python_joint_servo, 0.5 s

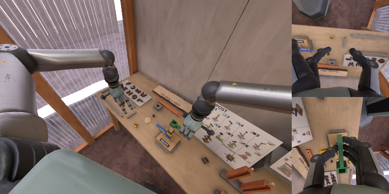R joints 100 21 -115 103 -66 10 13, 472 -77 249, -10 3 -99, -92 38 10, 6, tips 0 -13 144, 23 12 146, 0 11 146, -23 11 146. L joints 106 60 -117 102 -75 7 17, 501 369 282, -2 -3 -100, 40 91 -4, 48, tips 0 34 145, 23 -102 129, 0 -32 147, -23 -102 129. Torso joints 927. Base. Camera 131 32 834, 64 26 -73, 37 -93 0
right.servo_j([1.748, 0.367, -2.012, 1.794, -1.150, 0.177, 0.230])
right.gripper.move(0.006)
right.move_thumb(0.000, -0.013, 0.144)
right.move_index(0.023, 0.012, 0.146)
right.move_middle(0.000, 0.011, 0.146)
right.move_ring(-0.023, 0.011, 0.146)
left.servo_j([1.844, 1.043, -2.039, 1.779, -1.305, 0.120, 0.301])
left.gripper.move(0.048)
left.move_thumb(0.000, 0.034, 0.145)
left.move_index(0.023, -0.102, 0.129)
left.move_middle(0.000, -0.032, 0.147)
left.move_ring(-0.023, -0.102, 0.129)
torso.move(0.927)
base.move(0.000, 0.000, 0.000)

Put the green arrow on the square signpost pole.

right.servo_j([1.722, 0.361, -2.024, 1.780, -1.135, 0.154, 0.221])
right.gripper.move(0.000)
right.move_thumb(0.000, 0.008, 0.134)
right.move_index(0.023, -0.001, 0.140)
right.move_middle(0.000, -0.001, 0.141)
right.move_ring(-0.023, -0.001, 0.141)
left.gripper.move(0.049)
left.move_index(0.023, -0.102, 0.130)
